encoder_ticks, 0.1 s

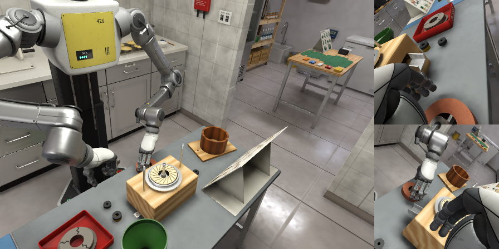R joints 54 65 -62 105 110 -60 -61, 560 -243 265, 0 0 -100, -17 98 0, 46, tips 13 20 134, 26 82 136, 7 82 136, -11 44 71. L joints 13 35 -66 113 15 -49 20, 408 53 48, -1 -1 -100, -58 82 0, 104, tips 8 14 131, 25 -116 133, 7 -116 133, -11 -117 129. Torso joints 888. Base. Camera 1096 -488 865, -53 64 -56, 72 68 10
2658,2791,1340,3246,3299,1363,1356,46,13,20,134,26,82,136,7,82,136,-11,44,71,2199,2450,1298,3328,2214,1493,2277,104,8,14,131,25,-116,133,7,-116,133,-11,-117,129,888,0,0,2048

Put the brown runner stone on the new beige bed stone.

2658,2791,1340,3247,3299,1363,1356,46,13,20,134,26,81,136,7,82,136,-11,44,71,2192,2441,1295,3300,2207,1516,2270,104,8,14,130,25,-116,133,7,-116,133,-11,-117,129,888,0,0,2048
